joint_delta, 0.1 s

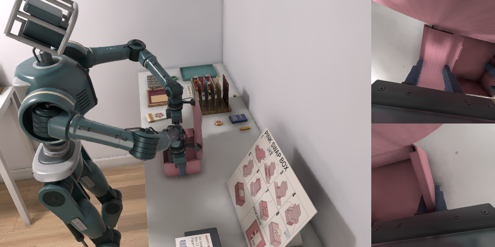R joints 76 19 -112 84 74 -61 74, 465 -76 16, 8 0 -100, -3 -100 0, 9. L joints 83 31 -106 91 84 -69 59, 470 127 90, 0 -3 -100, -4 -100 3, 45. Torso joints 467. Base. Camera 393 -1199 1027, 7 82 -56, 99 -12 -6

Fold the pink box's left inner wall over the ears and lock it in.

R490493499483503508492496 L469544529498530557437525 B500500500
